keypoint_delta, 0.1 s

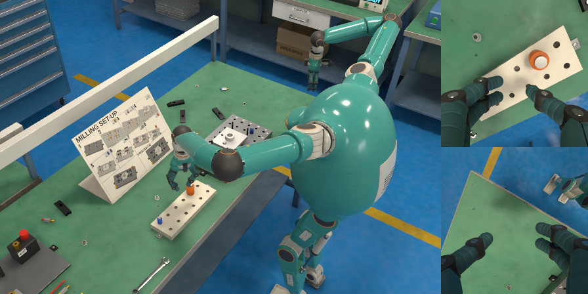R 439 1152 1765, -1 100 0, -4 0 -100, 56, tips 0 -37 145, 12 35 147, -12 35 146. L -129 1196 1146, -4 100 -2, 94 5 33, 29, tips 0 24 145, 12 -23 147, -12 -22 147. Base. Camera 1311, 1 66 75, 100 -1 0

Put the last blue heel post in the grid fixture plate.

R500500500t500500500i500500500m500501500 L470500458496500499505500499t500500500i500500500m500500500 B500500500
